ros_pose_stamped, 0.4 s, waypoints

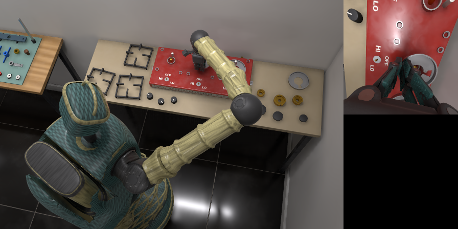R 701 -49 926, 0 0 -100, 93 36 0, 8. Base. Camera -60 -636 2482, 27 31 -91, 63 -77 -8
pose: {position: {x: 0.7006, y: -0.0494, z: 0.9263}, orientation: {x: 0.565, y: 0.825, z: -0.002, w: 0.001}}
gripper: {position: 0.0084}
base: {forward: 0.0000, left: 0.0000, turn_left: 0.000}

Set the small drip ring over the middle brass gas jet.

pose: {position: {x: 0.7023, y: -0.0516, z: 0.9235}, orientation: {x: 0.568, y: 0.823, z: -0.001, w: 0.000}}
gripper: {position: 0.0000}
